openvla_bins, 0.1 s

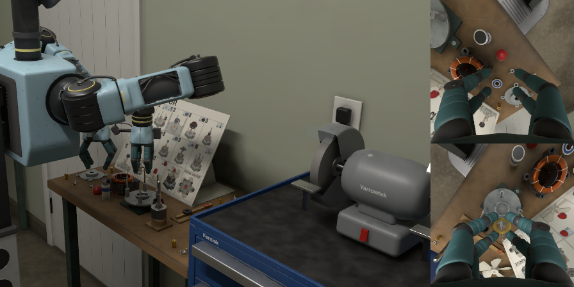R -215 70 1577, -4 94 33, 3 -33 94, 10, tips 19 -13 131, 19 13 131, -19 13 131, -19 -14 131. L -372 63 1688, -3 95 32, -100 -4 2, 38, tips 19 27 131, 19 -27 131, -19 -27 131, -19 27 131. Base. Camera 705, 3 -95 -32

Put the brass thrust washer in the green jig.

127 135 131 128 128 128 20 128 128 128 128 128 128 128 128 128 128 128 128 128 128 128 128 128 128 86 128 128 128 128 128 128 128 128 128 128 128 128 128 128 128
